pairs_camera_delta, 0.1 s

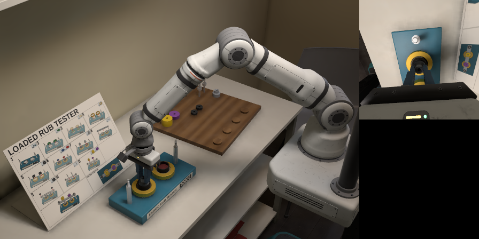R -121 196 1613, -1 81 59, -81 -35 47, 20. Base. Camera 1203, 1 -81 -58

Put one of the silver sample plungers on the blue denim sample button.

position x=+0 y=+0 z=+0 grip=+10 | base forward=+0 left=+0 turn_left=+0.0
